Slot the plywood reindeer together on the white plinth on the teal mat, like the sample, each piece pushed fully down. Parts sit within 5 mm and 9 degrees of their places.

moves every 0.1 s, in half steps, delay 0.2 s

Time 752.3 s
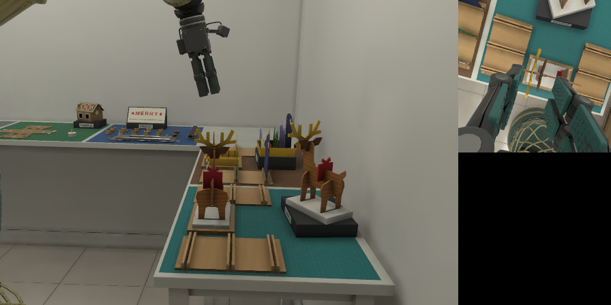C515 R486525506526597500499500400038e446468388

hold
hold
hold
hold
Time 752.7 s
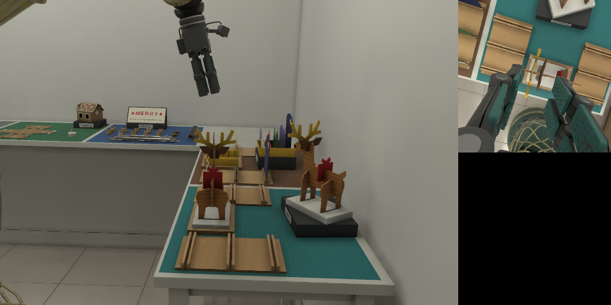C515 R486525506526597500499500400038e446468388

hold
hold
hold
hold
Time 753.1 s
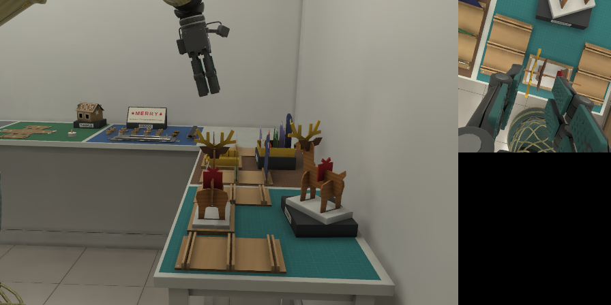C515 R486525506526597500499500400038e446468388

done
